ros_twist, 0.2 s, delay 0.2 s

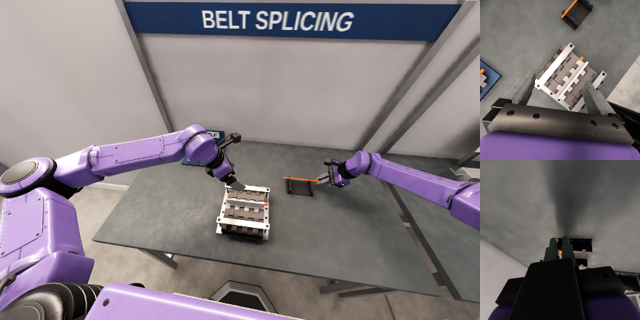R 607 -288 891, 21 37 -90, -97 -1 -24, 12. L 463 80 1044, 24 -41 -88, -86 -51 0, 92. Base. Camera 129 12 1494, 67 10 -73, 15 -99 0

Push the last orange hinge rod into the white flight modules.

right_twist: {linear: {x: -0.210, y: 0.041, z: -0.007}, angular: {x: -0.02, y: 0.02, z: -0.01}}
right_gripper: {position: 0.000}
left_twist: {linear: {x: 0.000, y: 0.000, z: 0.000}, angular: {x: 0.00, y: 0.00, z: 0.00}}
left_gripper: {position: 0.092}
cmd_vel: {linear: {x: 0.000, y: 0.000}, angular: {z: 0.00}}
